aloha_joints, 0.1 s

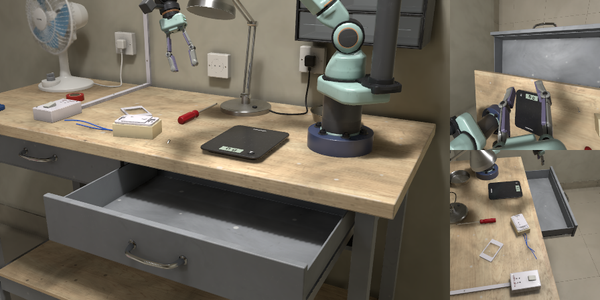R joints 29 40 37 77 -9 76 129, 422 33 408, -14 41 -90, 86 -40 -32, 36. Camera 658 1141 617, -27 -90 -35, -96 29 0
[0.514, 0.699, 0.639, 1.346, -0.157, 1.335, 2.244, 0.39]

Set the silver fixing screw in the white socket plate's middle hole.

[0.852, 0.693, 0.863, 1.764, -0.252, 0.929, 2.367, 0.39]
